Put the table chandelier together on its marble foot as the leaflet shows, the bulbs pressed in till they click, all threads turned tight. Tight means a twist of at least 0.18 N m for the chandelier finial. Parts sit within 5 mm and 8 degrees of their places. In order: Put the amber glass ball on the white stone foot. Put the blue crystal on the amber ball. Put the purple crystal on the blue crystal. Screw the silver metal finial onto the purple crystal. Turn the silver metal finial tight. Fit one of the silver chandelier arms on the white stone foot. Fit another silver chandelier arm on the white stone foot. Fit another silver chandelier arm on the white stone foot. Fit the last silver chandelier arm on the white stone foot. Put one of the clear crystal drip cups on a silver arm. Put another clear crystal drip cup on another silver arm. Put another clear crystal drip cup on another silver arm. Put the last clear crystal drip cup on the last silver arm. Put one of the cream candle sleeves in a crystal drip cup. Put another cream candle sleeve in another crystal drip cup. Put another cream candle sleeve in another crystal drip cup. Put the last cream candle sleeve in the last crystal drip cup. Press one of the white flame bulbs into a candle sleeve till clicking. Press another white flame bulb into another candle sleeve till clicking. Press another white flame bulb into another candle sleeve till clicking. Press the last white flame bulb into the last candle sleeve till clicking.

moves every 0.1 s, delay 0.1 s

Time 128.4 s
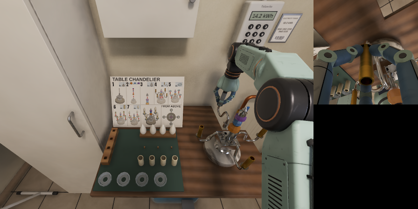C541 R589610379502600501549500413013t500487646i512508646m487507646e570541295 E500541

R500500500
R500500500
hold
Rt500519489i477485483
R500500499
R500502494500500501500
R500504488500499501500
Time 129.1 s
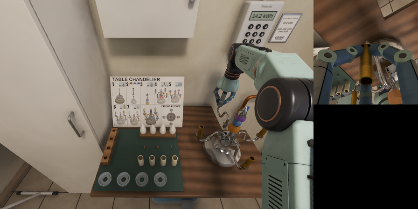C541 R589610378501600501550500413013t500487646i512507646m487507646e570540294 E500541

R501504486500498501500
R500505486499498501500
R500505492
R500504498
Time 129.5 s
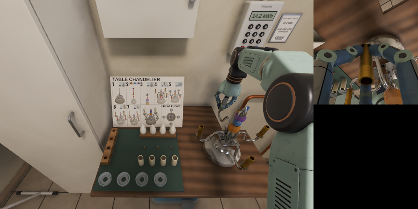C541 R589613373500600500552500414013t500487646i512507646m487507646e569536290 E500541

R500504500
R500505500
R500506500
R500507500
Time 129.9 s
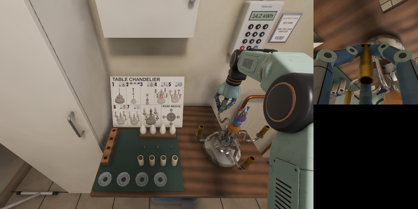C541 R589615373500600500552500414013t500487646i512507646m487507646e569537290 E500541

R500505500
hold
hold
hold
R500504500
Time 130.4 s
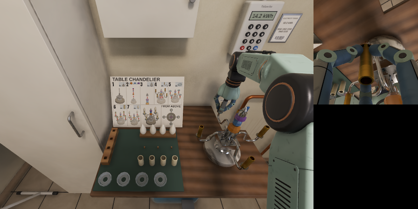C541 R589616373500600500552500414013t500487646i512507646m487507646e569537291 E500541

R500509500501500500500
R500511500
R500510500t500515492i482488488m519488487
R500506500500501499500t500505498i494496497m507496497
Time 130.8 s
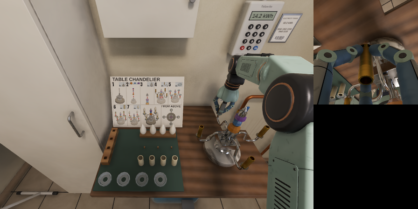C541 R589620373500600501552501414013t500486646i512507646m487507646e569537291 E500541

Rt500499500i501501500m499501500
R500500500500500500500t500497500i502502500m497502500
Rt500496499i504503500m496503500
Rt500494499i505503500m495503500
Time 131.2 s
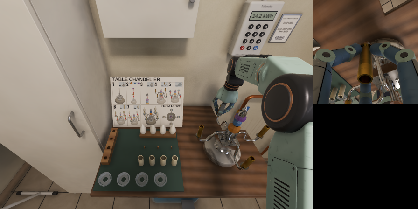C541 R589621373500600501551500414019t500483646i515509646m484509646e569537291 E500541

Rt500495500
Rm498501501
R500498500
R500488500
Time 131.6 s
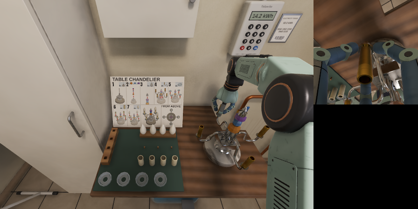C541 R589620373500600501551500414028t500478646i519511646m481511647e569537291 E500541

R500476499
R500467499
R498462498t500494500i506503500m494503500
R491467493500499500500t500482500i516509500m484509500
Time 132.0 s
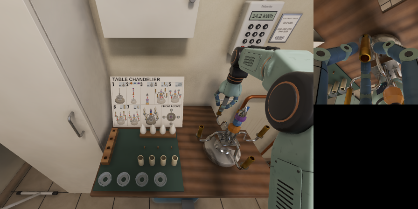C541 R589607372501600501551501414030t500477646i520512646m480511647e569535288 E500541

R483473485500498500500t500482500i516509500m484510500
R473478476500497500500t500487500
R466482470499496500500
R462486466499494500500
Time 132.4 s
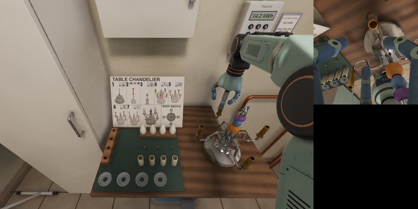C541 R578597363501600501555501416065t500459646i535520646m465521647e563526278 E500541

R460491465499494500500
R460496465499494500500
R460500464499494501500
R459504464500493501500
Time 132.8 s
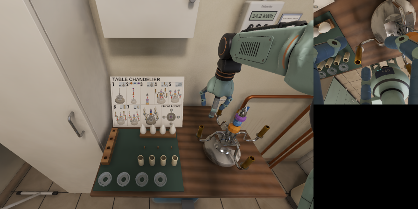C541 R561595348501600501562500422067t500459646i536521646m464521647e558517262 E500541

R460508465499493501500
R461513466499493500500
R462517467499493500500
R463520467499493501500
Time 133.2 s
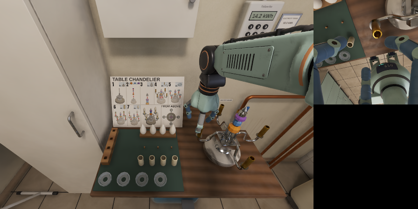C541 R543601333502600501571500429067t500459646i536521646m464521647e556513251 E500541

R464523468499493501500
R465526469500493501500
R467529471500493501500
R469532472499493501500
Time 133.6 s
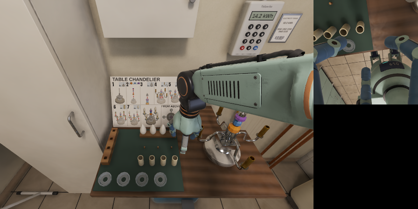C541 R528612319501600501578500437067t500459646i536521646m464521647e556512246 E500541

R470535474499494501500
R472539477499494501500
R475542478500494501500
R479544481500495501500
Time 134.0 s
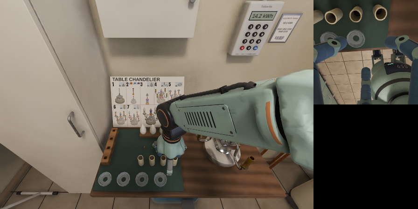C541 R516629308501600500584500445067t500459646i536521646m464521647e552513251 E500541

R483544485500496501500
R489537491500497500500
R495526496500498500500
R499515498
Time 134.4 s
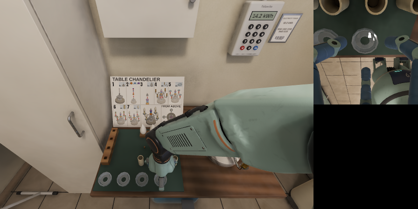C541 R510645304501600500586499449067t500459646i536521646m464521647e545517260 E500541

R500507500
R500502500500500501500
hold
hold
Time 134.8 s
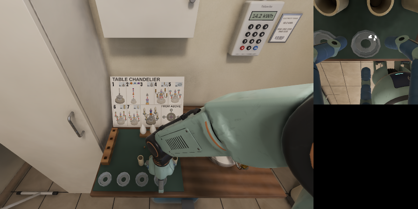C541 R510646304500600500586500450067t500459646i536521646m464521647e545517261 E500541

R500506500
R500512500
R500514501
R500514500
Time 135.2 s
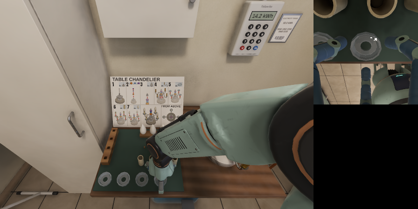C541 R510651304500600500586500450067t500459646i536521646m464521647e543519264 E500541

R500508500
hold
R500500500
Rt500505500i496498500m504497500
hold
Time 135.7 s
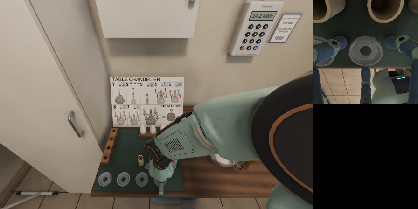C541 R510653304500600500586500450067t500459646i536521646m464521647e542520265 E500541

Rt500505500i496498500m505497500
Rt500505500i496498500m505497500
Rt500505500i496498500m505497500
Rt500505500i496498500m505497500
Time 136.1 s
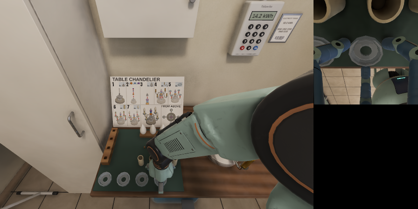C541 R510653304500600500586500450055t500465647i531518646m470518647e542520265 E500541

Rt500501500i499499500m502499499
Rt500505498i494496498m507496497
Rt500509497i488493496m513493495
Rt500512496i485492495m515491494
R501493500m514492495
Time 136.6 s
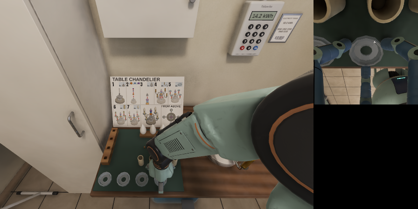C541 R510653304500600500586500450051t500467646i530517646m471517646e542520265 E500541

R503482500
R511470500
R521460501
R529457501
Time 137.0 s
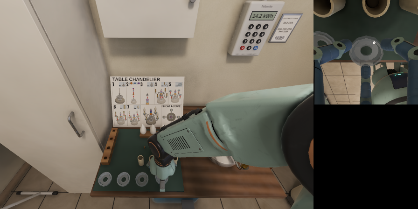C541 R514643304500600500586500450051t500467646i530517646m472517646e549515255 E500541

R534458502
R538461503
R540464504
R543465505
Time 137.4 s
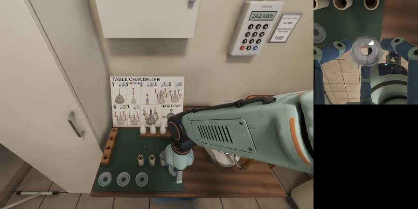C541 R529625305499600500586501449051t500467646i530517646m472517646e558511240 E500541

R545467506
R545470506
R546472507
R548474508500500499500
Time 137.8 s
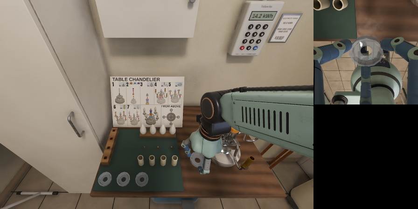C541 R548611307499600500586501449051t500467646i530517646m472517646e559510230 E500541

R550475509
R550478510
R551481511
R552484512
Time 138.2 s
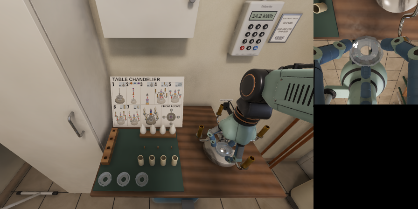C541 R569601310499600500586501449051t500467646i530517646m472517646e555510231 E500541

R553486513500500500500
R553490515
R554493516
R553496518
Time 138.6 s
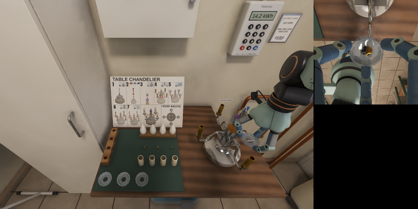C541 R592595316498600500586502449051t500467646i530517646m472517646e558511242 E500541

R553500520
R550505524
R547511527
R539515528
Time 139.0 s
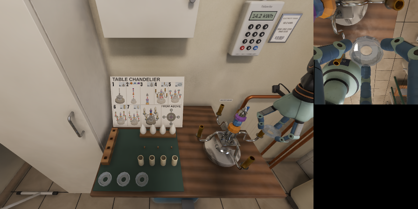C541 R613595325498600500586501449051t500467646i530517646m472517646e568516257 E500541

R527516526
R514514522500500499500
R504512517
R500509511
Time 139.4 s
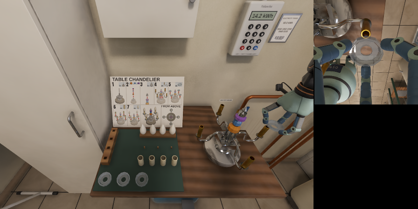C541 R623601335499600499586501449051t500467646i530517646m472517646e576521267 E500541

R499505507
R499503504
R499502502
hold
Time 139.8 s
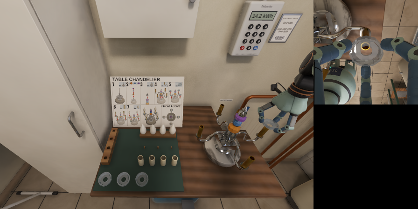C541 R623603338499600499586500449051t500467646i530517646m472517646e576522269 E500541

hold
R500500500
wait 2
R500503500501500500500
R499507500
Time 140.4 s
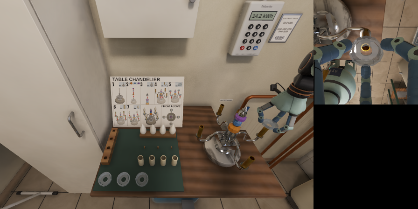C541 R623604338499600500586501449051t500467646i530517646m472517646e576522268 E500541

R499509500i486491495m513492496
R500508500
R500505500
hold
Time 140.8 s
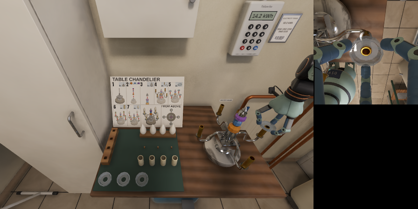C541 R623607338499600500586501449051t500467646i530517646m472516646e576522269 E500541

hold
R500507500
R500515500
R499522500
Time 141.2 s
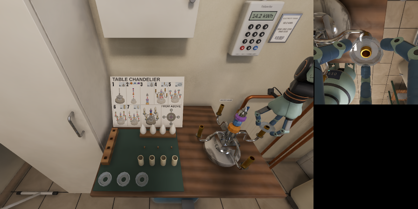C541 R623610338499600500586501449051t500467646i530517646m472516646e577523270 E500541

R499524500
R499522500
R500518500t500508498i489494497m510495498
R500510500t500503499i496498499m503498499
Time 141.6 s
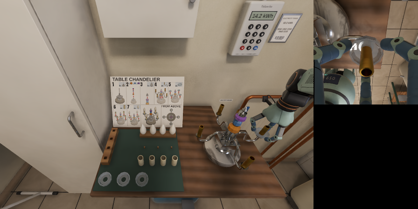C541 R623620338499600500586501449051t500467646i530517646m471517646e578524272 E500541

Rt500499500i501500500m499500500
Rt500497500i503501500m497501500
Rt500495500i504502500m496502500
Rt500494500i505503500m494503500
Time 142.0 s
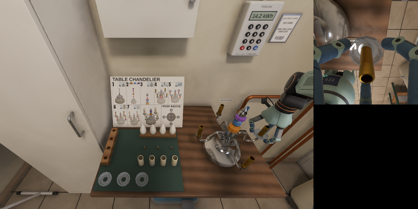C541 R622621338499600500586501449057t500464646i532518646m469518647e578525272 E500541

Ri503502500m496503500
hold
R500498500t500498500i501501500m499501500
R500487500
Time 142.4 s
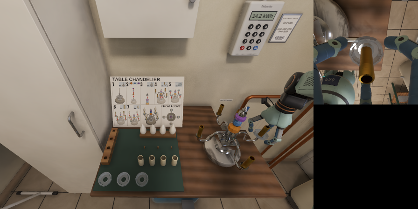C541 R622620338499600500586501449065t500459646i535520646m465520647e578524272 E500541

R499474499500499500500
R495461494500498500500m499500500
R490454488500498500500
R482455479500497500500
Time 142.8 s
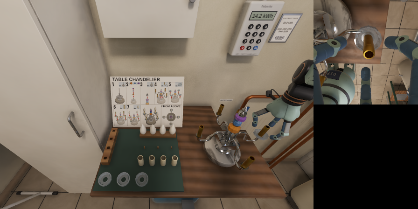C541 R620605335499600501587501451067t500459646i536521646m464520647e574520266 E500541

R474462472499497500500
R467472468499497500500
R462481465499497500500
R459488465499496500500
